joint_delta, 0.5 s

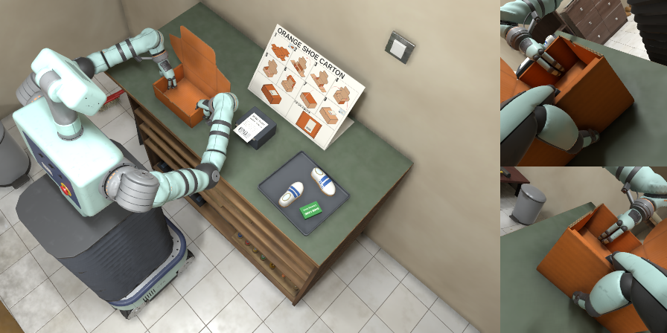R joints 51 14 -28 69 95 -95 -23, 512 0 23, -7 5 -100, 3 100 5, 5, tips 13 37 102, 18 54 105, 3 55 105. L joints 45 37 -23 70 117 -106 -37, 515 214 18, -8 -1 -100, 2 100 -1, 5, tips 13 -28 104, 18 -45 106, 4 -46 103. Torso joints 245. Base. Camera -123 -795 1503, 36 30 -88, 69 -72 4

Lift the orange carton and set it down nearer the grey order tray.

R503504499509504493511511t500490501i500508500m500507500 L501506499512506496510510t500507500i500491500m500492501 B500500500
